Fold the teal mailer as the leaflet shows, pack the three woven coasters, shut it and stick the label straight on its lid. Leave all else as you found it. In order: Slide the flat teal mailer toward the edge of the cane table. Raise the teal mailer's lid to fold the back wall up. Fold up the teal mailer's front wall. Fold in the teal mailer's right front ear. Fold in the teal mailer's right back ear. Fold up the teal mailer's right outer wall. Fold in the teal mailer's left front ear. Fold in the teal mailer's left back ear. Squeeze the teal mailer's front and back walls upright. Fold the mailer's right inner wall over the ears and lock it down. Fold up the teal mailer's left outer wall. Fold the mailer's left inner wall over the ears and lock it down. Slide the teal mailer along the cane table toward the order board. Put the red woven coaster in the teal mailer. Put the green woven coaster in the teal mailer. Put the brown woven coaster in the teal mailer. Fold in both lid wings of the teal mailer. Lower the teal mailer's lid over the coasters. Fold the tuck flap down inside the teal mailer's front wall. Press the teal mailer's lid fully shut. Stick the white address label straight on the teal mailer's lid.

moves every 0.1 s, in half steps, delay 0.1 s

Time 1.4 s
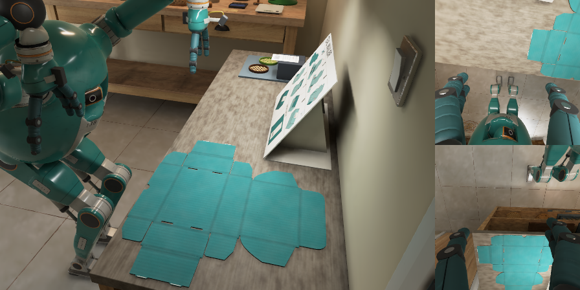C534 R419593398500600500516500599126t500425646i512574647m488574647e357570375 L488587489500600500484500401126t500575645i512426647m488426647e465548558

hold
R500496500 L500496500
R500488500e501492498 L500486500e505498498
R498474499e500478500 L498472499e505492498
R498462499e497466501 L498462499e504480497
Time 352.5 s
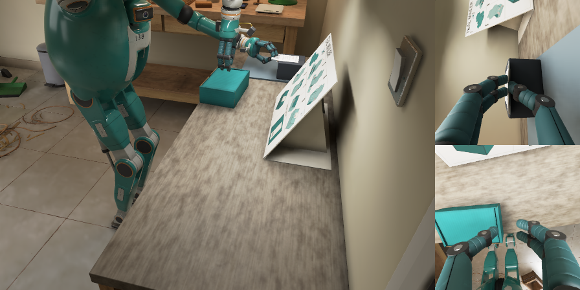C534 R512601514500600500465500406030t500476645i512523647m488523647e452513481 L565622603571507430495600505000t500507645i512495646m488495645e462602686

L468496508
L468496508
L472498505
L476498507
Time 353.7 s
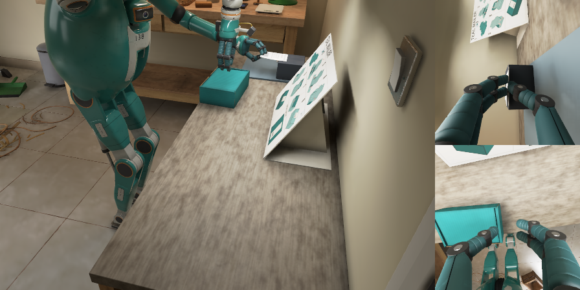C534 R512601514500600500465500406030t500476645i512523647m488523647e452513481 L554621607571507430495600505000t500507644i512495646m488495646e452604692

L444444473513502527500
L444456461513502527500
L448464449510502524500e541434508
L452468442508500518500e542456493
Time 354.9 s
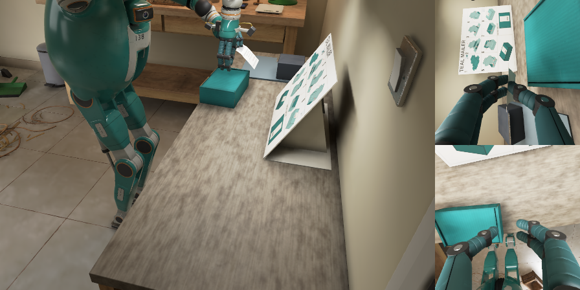C534 R512601514500600500465500406030t500476645i512523647m488523647e452513481 L522603574559543432459589520000t500507644i512495646m488495646e474586687

L453496432496502507500e522536434
L454500433495502504500e516534432
L454504434493502505500
L453510439494502506500
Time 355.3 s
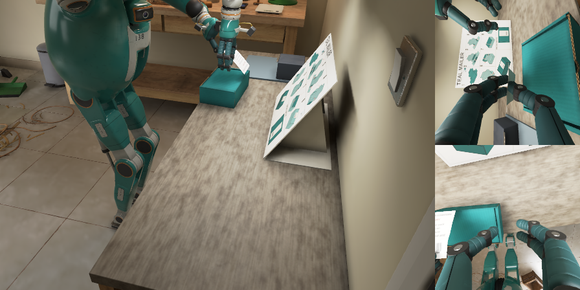C534 R512601514500600500465500406030t500476645i512523647m488523647e452513481 L512602559557544430455587518000t500507644i512495646m488495646e478595673

L471518462497500505500
R502500505 L489524487500500504500
R509500530 L497528501502500505500
R516500554500498500500 L499528502502500505500
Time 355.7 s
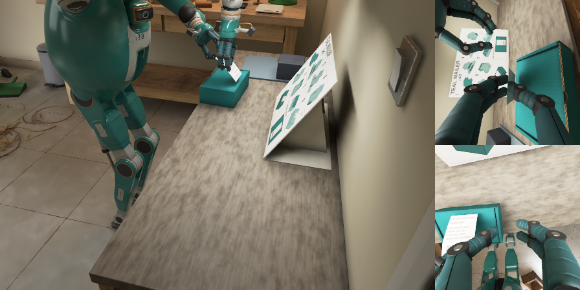C534 R512601515500600500465500406030t500476645i512523647m488523647e452513481 L505606551555545429451586516000t500507644i512495646m488495646e477601664

R521500563 L498530504502500508500
R520500565500498500500 L495530502502500510500
R520500565500496500500 L492528502503500511500
R520500565e526506553 L489526503504500509500e500498504
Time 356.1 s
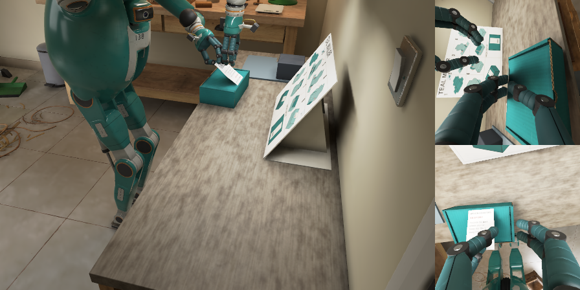C534 R516601527500600500466500406030t500476645i512523647m488523647e458515490 L505612551552549430447583518000t500507644i512495646m488495646e475603665

R519500562500498500500e522504553 L488524505503500506500
R518500555 L489520503502500505500
R512500536 L492514502
R505500516 L497506501
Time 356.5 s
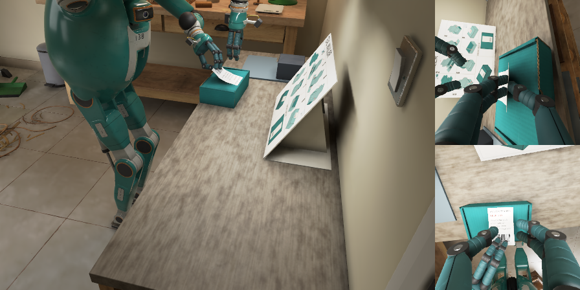C534 R521601540500600500468500405030t500476645i512523647m488523647e463517501 L502618552549553431442579519000t500507644i512495646m488495646e475604665

R502500505
hold
hold
R500500500500498500500
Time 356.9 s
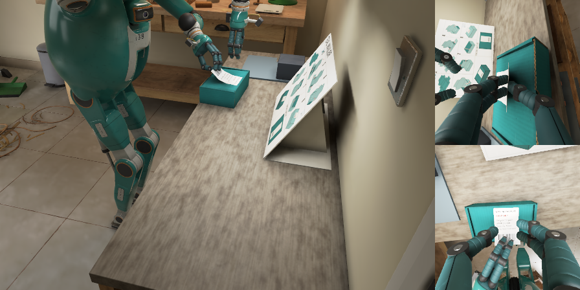C534 R521601543500600500468500405030t500476645i512523647m488523647e464517503 L502618552549553431442579520000t500507644i512495646m488495646e474604666

hold
hold
L497500494500498500500
L492500489500496500500
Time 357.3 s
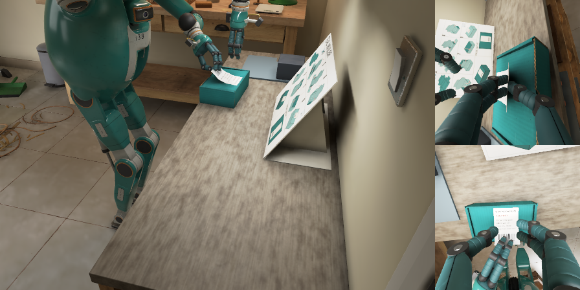C534 R521601543500600500468500405030t500476645i512523647m488523647e464517503 L502618552549553431442579519000t500507644i512495646m488495646e474604666

hold
L497500496
hold
hold
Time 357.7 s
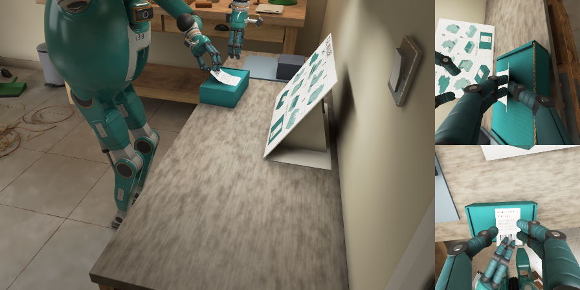C534 R521601543500600500468500405030t500476645i512523647m488523647e464517503 L501618550550553432441579519000t500507644i512495646m488495646e474606663

R500528500 L500502500t500478487i500521489m500516492
R501558498 L500506500t500477486i500522488m500517492
R501572498
R503568499 Lm500518491
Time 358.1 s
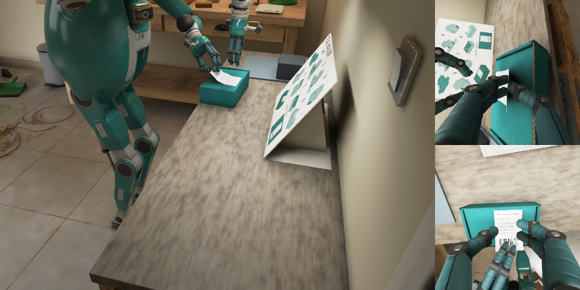C534 R522611542500600500469500405030t500476645i512523647m488523647e466523503 L501619550550553432441579519000t500507644i512496646m488495646e473606663

R502568501
R499566502500502500500
R500548500
R500526500
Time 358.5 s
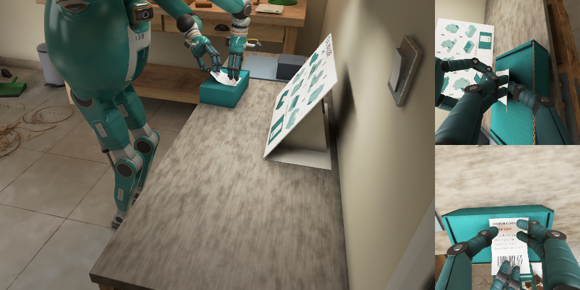C534 R522623542499600500468500405030t500476645i512523647m488523647e468529504 L501619550550553432441579519000t500507644i512496646m488495646e473606663

R500516500
R500514500 L502500501
L511502497
L519500494t500482490i500517492m500513494
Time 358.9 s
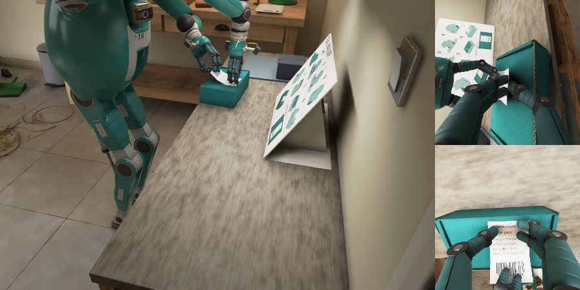C534 R522625542500600500468500405030t500476645i512523646m488523647e469531504 L501619550550553432441579519000t500507644i512496646m488495646e474606663

Lt500494497i500506497m500504498
L511500497t500501500i500500499m500498500
Ri500500501 Lt500502500i500500499m500496500
Rt500499501 Lt500503500i500499499m500495500
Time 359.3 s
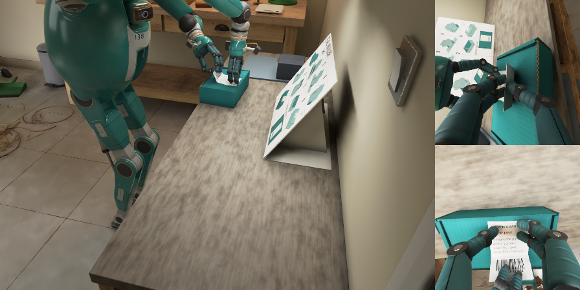C534 R522625542500600500468500405030t500476645i512523646m488523647e469531504 L503619550550553432441579519000t500508645i512492647m488495646e474605663

Lt500504500i500498499m500495500
Ri500499502 Lt500510501i500490499m500491501
Lt500511501
Lt500510501i500493500
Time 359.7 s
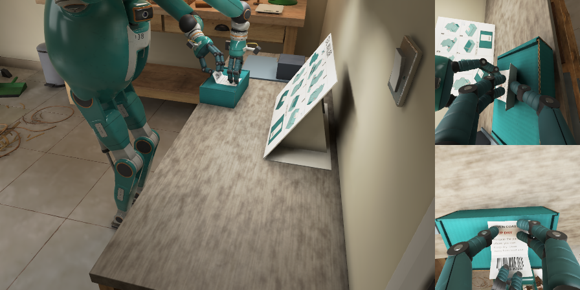C534 R522625542500600500468500405030t500476645i512523646m488523647e469531504 L503619550550553432441579519010t500514645i512487646m488487646e474605663

Lt500508500i500498500
hold
Lt500504501m500499500
Ri500500501
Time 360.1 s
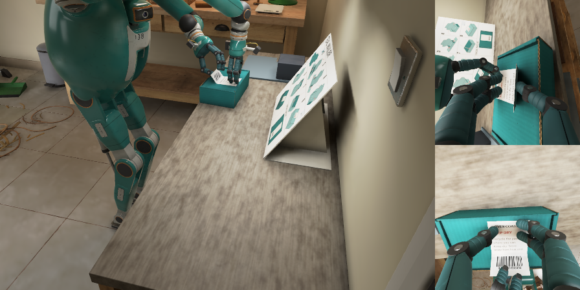C534 R522625542500600499468499405030t500476646i512523646m488523647e469531504 L503619550550553432441579519022t500522644i512483646m488484647e474605663

hold
Ri500501501 Lt500501501
Lt500500501
L499500497t500499501
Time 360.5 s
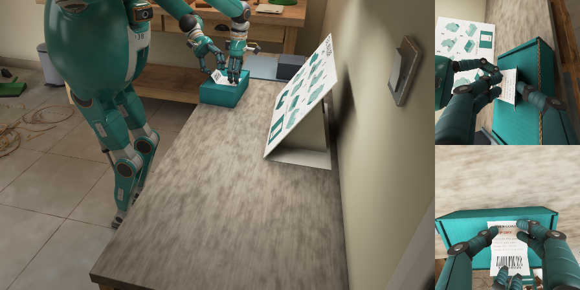C534 R522625542500600499468499405030t500476646i512523646m488523647e469531504 L503619550550553432442579519022t500523645i512483646m488483647e474605663

Ri500501502 L496500500t500499501
L493502501t500499501
L490500502t500498500
L490500502t500497500
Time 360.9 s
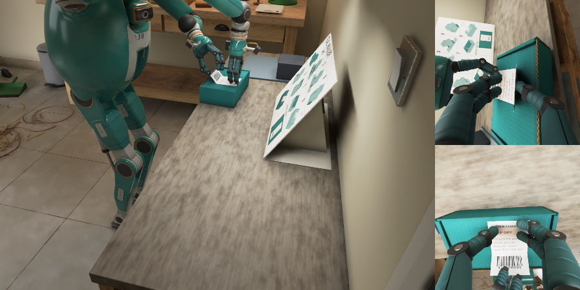C534 R522625542500600499468499405030t500476646i512523646m488523647e469531504 L502619550550553432442579519022t500522647i512483646m488483647e474606663

L488498501t500497499
L487498502t500497499
L485498503499500502500t500497498
L477498506t500496498
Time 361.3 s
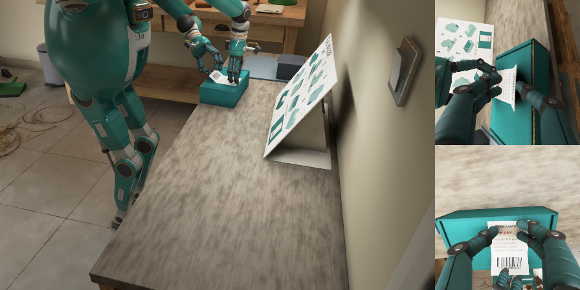C534 R522625542500600499468499405030t500476646i512523647m488523647e469531504 L501620551551553432442579519021t500521647i512483646m488483647e473606663

Rt500500499 L466498509
Ri500503501 L457500513t500496498
Rt500499500 L452502517e481512515
L458514519e477512517
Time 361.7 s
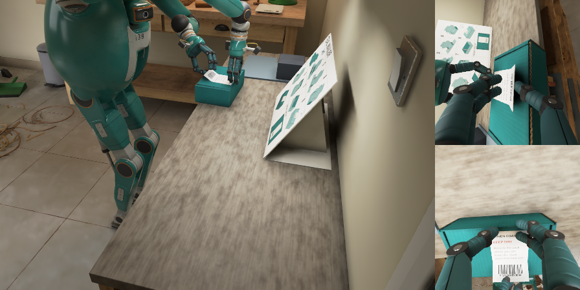C534 R522625543500600500468500405028t500476645i512523648m488520645e469531504 L494620553550553432441579518018t500519646i512483646m488483647e470609665

Ri500500499m500504502 L469530520e472514523
Ri500499499m500505502 L481542519e468514526
Rt500501500m500506503 L487548516t500503501e469512524
Rm500507503 L499552515t500510503
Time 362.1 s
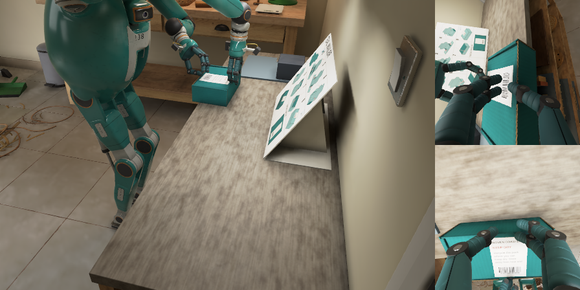C534 R522625543500600500468500405029t500475645i512523647m488519645e469532504 L488625556550552431442579517006t500506640i512483646m488483647e465611669

Rm500508503 L509556514t500518507
Rm500509503 L514552512t500526510
Rm500510504 L515546515t500533513
L515544515t500538515
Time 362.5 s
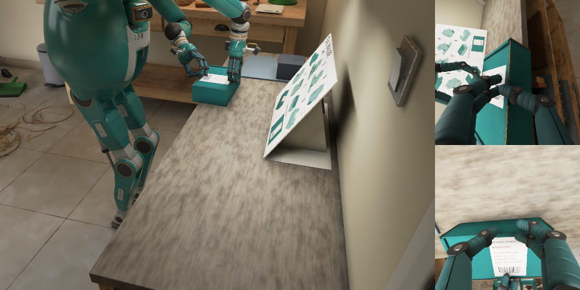C534 R522625542500600500468500405028t500476645i512523647m488519645e469532505 L487628556550550429443580517000t500495633i512483646m488483647e462613671

Rm500511504 Lt500543515
Rm500512504 Lt500549515
Rm500513504 Lt500555515
L513542514t500558515
Rm500514504 L511524508t500558514
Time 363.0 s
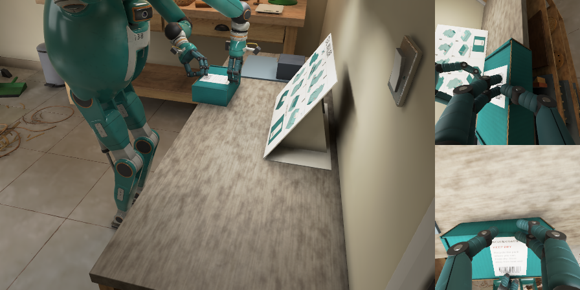C534 R522625543500600500468500405028t500476645i512523647m488520646e469532505 L488627556550550429443580517000t500498634i512483646m488483647e462612671

Rm500514504 L510506503t500557513
Rm500515504 L505490496
L498480490t500548508e523494478
Rm500514504 L497482489
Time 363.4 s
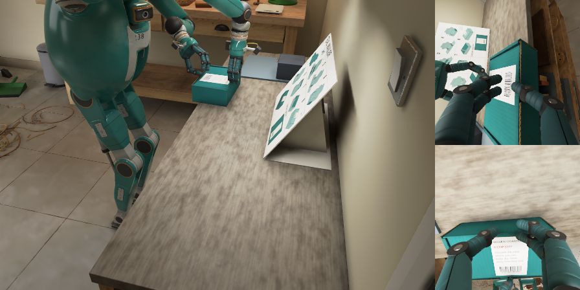C534 R522625543500600500468499405029t500476645i512523647m488522646e469532505 L489622556551552432442580518019t500519644i512483646m488483647e465612669

Rm500514504 L490490493
L471500503t500524500
R501510494 L452508513t500517500
R502496496m500505501 L447518519t500510500
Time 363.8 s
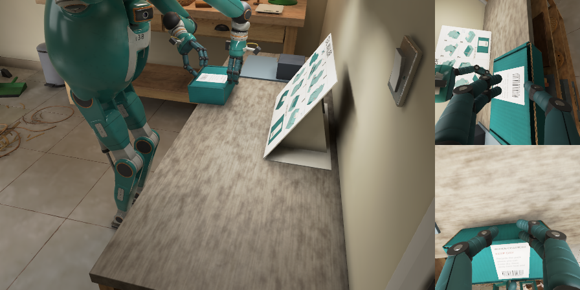C534 R522626542499600499468499405034t500476645i512523647m488531649e469532505 L485619556550553432441579518044t500544649i512483646m488483647e467611666

R502472501m500492498 L458520519t500482499
R502480505501496498500m500489497 L476538519t500473498e465506531
R502498510500494500500 L495552518t500475497e471498537
R504504509 L510558512t500485497e479496532
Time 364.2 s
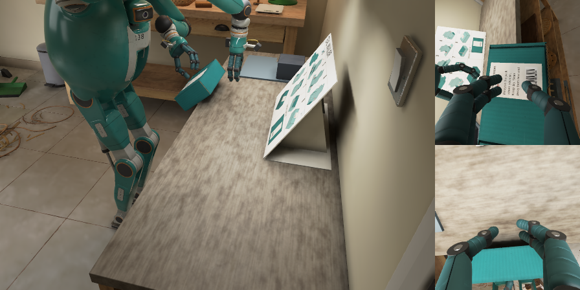C534 R522622543501600500470500405031t500476645i512523647m488526648e468530504 L478624560550553432441579518028t500529648i512483646m488483646e460615670

L520554506
L523534499
L526514494
L527504492
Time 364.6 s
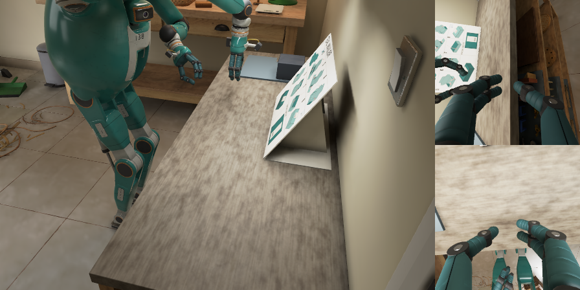C534 R523622544500600500470500404030t500476645i512523647m488524647e469530505 L482633560550553432441579518018t500519645i512483646m488483646e457614674

L529502493
L530502491
L525502491
R500510500 L516502495
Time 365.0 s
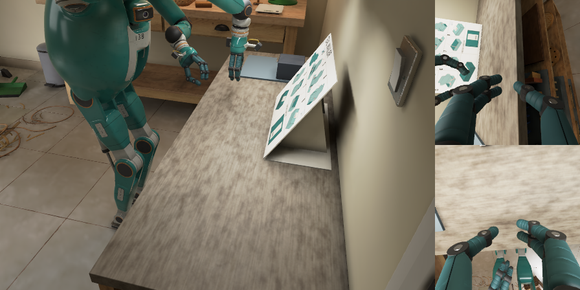C534 R523622544500600500470500404030t500476645i512523647m488524647e469530505 L489633558550553432441579518018t500519645i512483646m488483646e461612672

R500516500
R498518499
R500516500
R499512502
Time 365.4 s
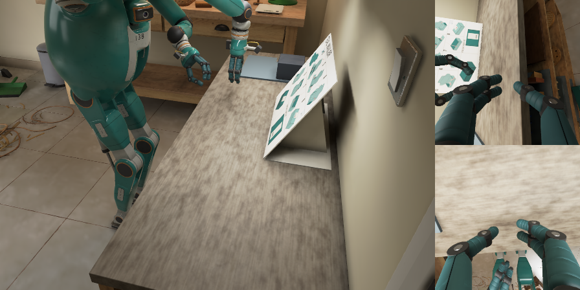C534 R523625544500600500470500404030t500476645i512523647m488524647e469532505 L490633558550553432441579518018t500519645i512483646m488483646e462612672

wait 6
L500502500
hold
hold
L498502499
B497497500
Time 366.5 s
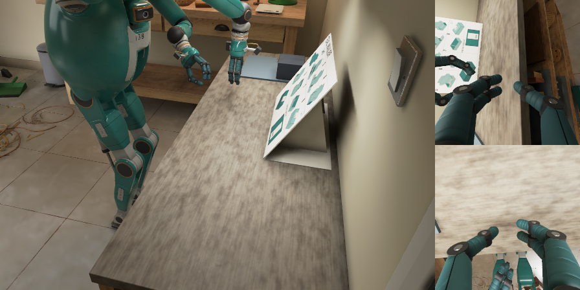C534 R523626544500600500470500404030t500476645i512523647m488524647e469532505 L490633558550553432441579518018t500519645i512483646m488483646e461612672

B492492500
L498500499 B485487500
B479481500
B474476500
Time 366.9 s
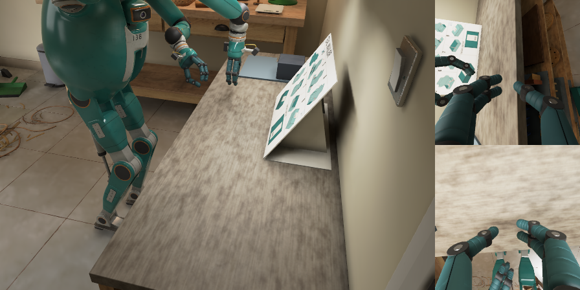C534 R518626541500600500470500404030t500476645i512523647m488524647e462532502 L485634555550553432441579518018t500519645i512483646m488483646e455612669

B469472500
B465469500
B462466500
B461465500
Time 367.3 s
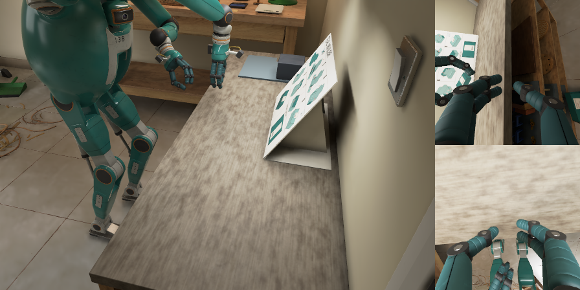C534 R501626532500600500470500404030t500476645i512523647m488524647e445532493 L468634547550553432441579518018t500519645i512483646m488483646e437612660

B460464500
B460464500
B461464500
B463466500
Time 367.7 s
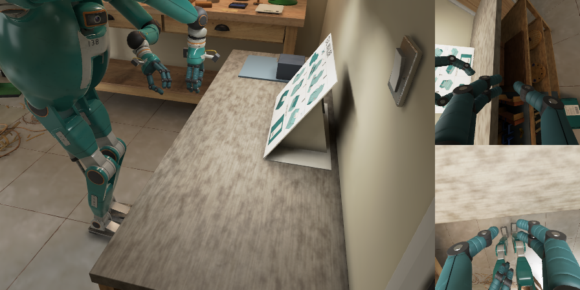C534 R481626521500600500470500404030t500476645i512523647m488524647e425532482 L448633536550553432441579518018t500519645i512483646m488483646e417612649

B465468500
B468472499
B473476499
B478481500
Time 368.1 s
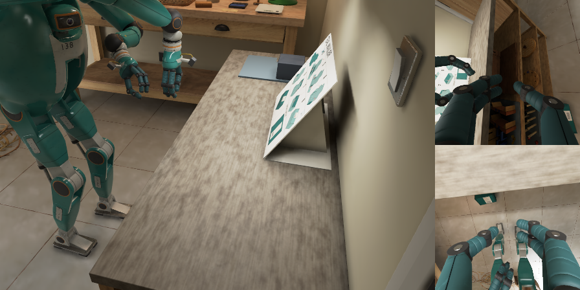C534 R465626513500600500470500405030t500476645i512523647m488524647e411532474 L432633527550553432441579518018t500519645i512483646m488483646e404612641

B484486501
B490491500
hold
hold
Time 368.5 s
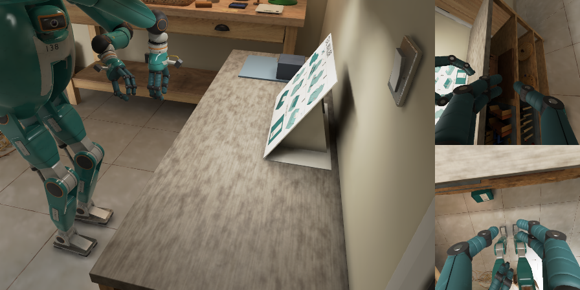C534 R456626508500600500470500404030t500476645i512523647m488524647e403532470 L423633522550553432441579518018t500519645i512483646m488483646e395612637

hold
hold
hold
hold
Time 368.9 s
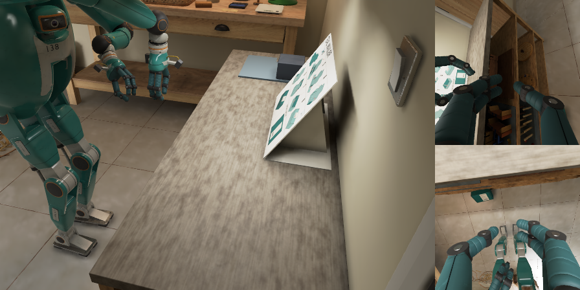C534 R456626508500600500470500405030t500476645i512523647m488524647e403532470 L423634523550553432441579518018t500519645i512483646m488483646e395612637

hold
hold
R473504470500498496500 L514526528504492500500t500509500i500491500m500490500
R444508439502498492500 L527552555511484501500t500517500i500483500m500482500
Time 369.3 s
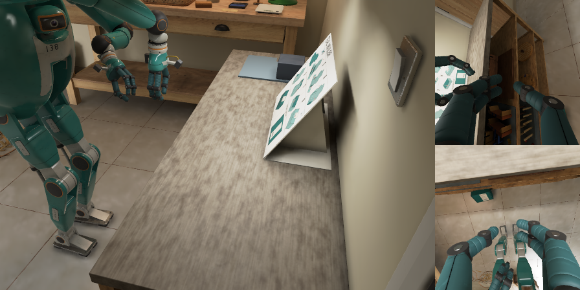C534 R456626508501600500471500404030t500476645i512523647m488524647e403532470 L424634523550553432441579518019t500519645i512483646m488483646e395612637

R431508425504498488500 L532562567513482500500t500524500i500476500m500476500
R430508426504496488500 L532562567512482499500t500526500i500473500m500473500e474496531
R431508429503496490500 L534564568512482499500t500525500i500472500m500472500
R432510427502498492500 L532562567513480500500t500525500i500474500m500477500
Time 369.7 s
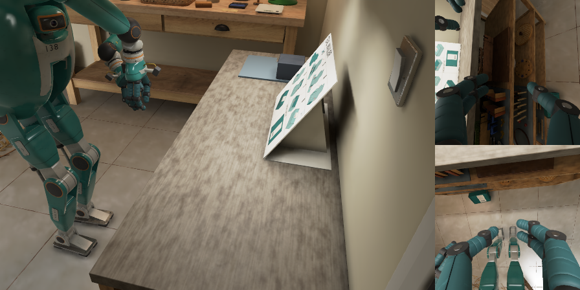C534 R441628492509600502473505404030t500476645i512523647m488524647e395524454 L431647537559559445438577517074t500547646i512455647m488455647e389612644

R432510427503498490500 L533560565513480500500t500526499i500474498m500474498
R430510426503496490500e434504412 L533562565513482500500t500526494i500473493m500472493
R430510426503496490500e420524400 L532564567513482500500t500523489i500473487m500471487
R433510426503498490500e410532402 L533562565512480499500t500516490i500481489
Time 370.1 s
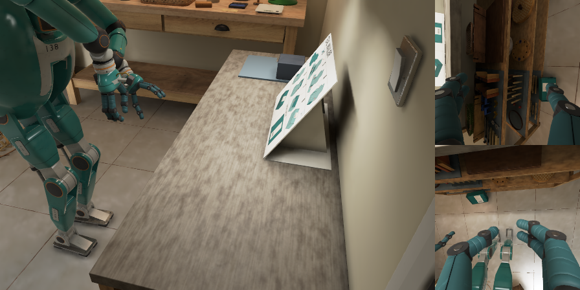C534 R426630477515599505476509403030t500476645i512523647m488524647e382520437 L439661552565564459436575516126t500579643i512422643m488421644e384612648

R435508427503498490500e404524417 L533562565512480499500t500512492
R431512425502498492500e394528423 L533564565513482500500t500506496m500496497
R433508426503496490500 L535558566513482500500t500503497
R431512425503496490500 L532564567513480500500t500501499e496508495
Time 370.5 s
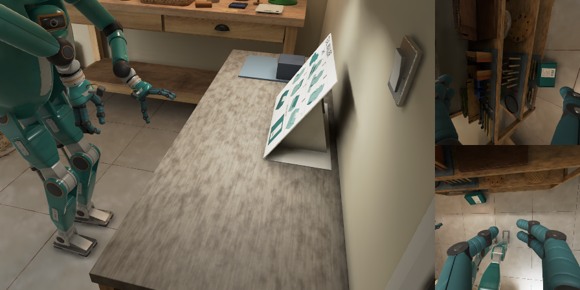C534 R411632462522597508478513403030t500476645i512523647m488524647e361526418 L446674566570567474434574513126t500593634i512407635m488407634e380613649

R435510431503498490500e384514458 L532558563512482499500
R444508440502498492500e397514472 L528550554509484500500
R462506457 L520532535507490499500
R482502479 L508516518504494500500
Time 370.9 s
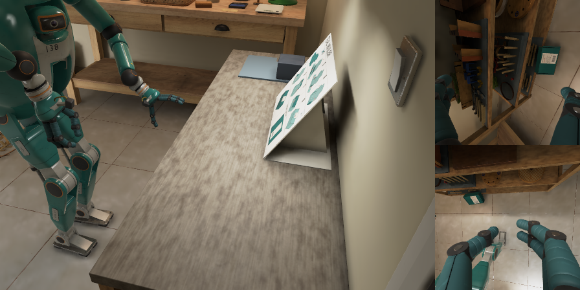C534 R398634448529595511481517403030t500476645i512523647m488524647e337530409 L453686579572568489432573510126t500594633i512407634m488407634e380615647

R495502493500500500500 L502508508
hold
hold
hold
hold
